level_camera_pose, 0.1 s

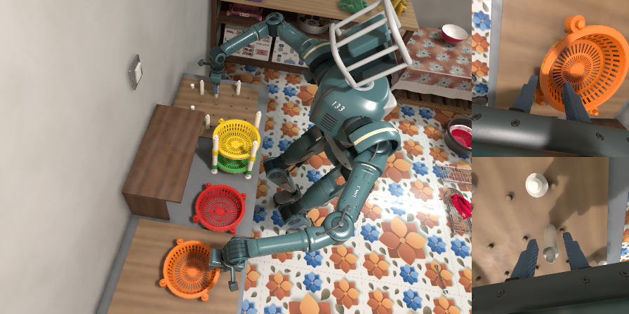R -9 1150 1185, 1 100 0, 13 -1 99, 40. L 29 1113 281, -23 97 1, -97 -23 9, 40. Base. Camera 1219, 7 83 55, 100 -8 0
R498788546501600500513499599040 L507778320477597501403477509040 B500500500

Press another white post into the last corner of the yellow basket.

R498792546
